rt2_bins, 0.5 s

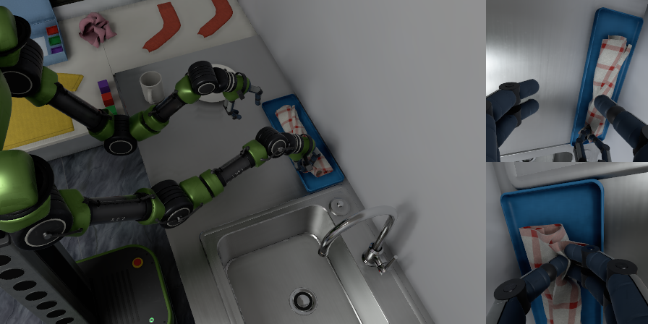R 821 -50 53, 33 0 -94, -94 -1 -33, 0, tips 0 -6 146, 12 6 147, -12 5 148. L 677 147 178, 31 2 -95, 95 7 31, 58, tips 0 38 145, 12 -37 147, -12 -37 146. Base. Camera 335 -793 1334, 18 53 -83, 94 -34 -1

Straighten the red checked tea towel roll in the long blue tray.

0 154 128 126 128 119 129 254 128 128 128 128 128 128 128 128 128 128 128 128 128 128 128 137 128 128 128 128 128 128 128 128 128 128 128 128
